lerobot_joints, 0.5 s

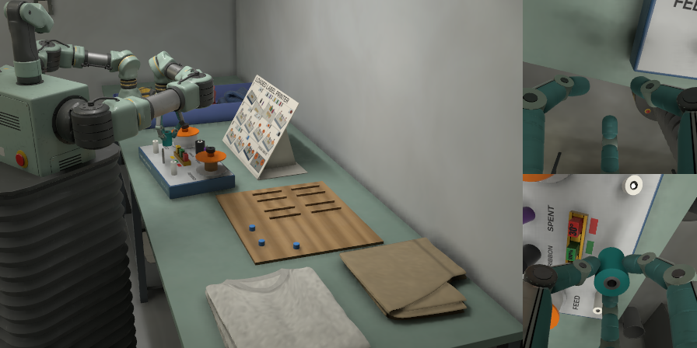R joints 92 7 -88 78 -127 114 79, 529 24 164, 0 -1 -100, -70 71 0, 27, tips 0 -19 146, 20 11 146, -20 12 146. L joints 99 36 -111 71 -105 93 -75, 601 281 122, 0 -1 -100, 17 -99 1, 48, tips 0 32 146, 27 -16 146, -28 -16 146. Torso joints 371. Base. Camera -865 -1405 866, 74 55 -40, 60 -80 0
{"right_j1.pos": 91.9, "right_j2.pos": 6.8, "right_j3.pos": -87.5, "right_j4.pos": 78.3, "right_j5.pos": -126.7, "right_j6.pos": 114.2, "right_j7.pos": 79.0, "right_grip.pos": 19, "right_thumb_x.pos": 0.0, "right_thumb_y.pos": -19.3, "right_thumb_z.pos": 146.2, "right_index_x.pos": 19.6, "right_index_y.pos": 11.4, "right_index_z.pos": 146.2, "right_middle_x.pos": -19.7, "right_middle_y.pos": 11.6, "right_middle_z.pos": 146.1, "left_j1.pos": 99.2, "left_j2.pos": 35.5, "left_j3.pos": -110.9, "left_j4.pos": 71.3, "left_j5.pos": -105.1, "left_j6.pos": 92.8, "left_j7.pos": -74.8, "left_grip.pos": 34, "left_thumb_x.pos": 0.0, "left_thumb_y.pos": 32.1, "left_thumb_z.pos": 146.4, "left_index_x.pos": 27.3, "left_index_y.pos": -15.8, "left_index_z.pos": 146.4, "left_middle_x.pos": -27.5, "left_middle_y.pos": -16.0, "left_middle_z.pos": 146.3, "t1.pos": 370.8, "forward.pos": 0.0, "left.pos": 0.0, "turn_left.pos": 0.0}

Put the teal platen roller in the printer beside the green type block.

{"right_j1.pos": 91.2, "right_j2.pos": 2.1, "right_j3.pos": -87.7, "right_j4.pos": 73.0, "right_j5.pos": -127.0, "right_j6.pos": 112.9, "right_j7.pos": 79.1, "right_grip.pos": 9, "right_thumb_x.pos": 0.0, "right_thumb_y.pos": -5.0, "right_thumb_z.pos": 139.8, "right_index_x.pos": 1.8, "right_index_y.pos": 0.7, "right_index_z.pos": 136.4, "right_middle_x.pos": -2.7, "right_middle_y.pos": 1.7, "right_middle_z.pos": 137.6, "left_j1.pos": 99.2, "left_j2.pos": 35.5, "left_j3.pos": -110.9, "left_j4.pos": 71.3, "left_j5.pos": -105.1, "left_j6.pos": 92.8, "left_j7.pos": -74.8, "left_grip.pos": 33, "left_thumb_x.pos": 0.0, "left_thumb_y.pos": 31.3, "left_thumb_z.pos": 146.3, "left_index_x.pos": 27.2, "left_index_y.pos": -16.3, "left_index_z.pos": 146.3, "left_middle_x.pos": -27.7, "left_middle_y.pos": -16.1, "left_middle_z.pos": 146.2, "t1.pos": 370.8, "forward.pos": 0.0, "left.pos": 0.0, "turn_left.pos": 0.0}
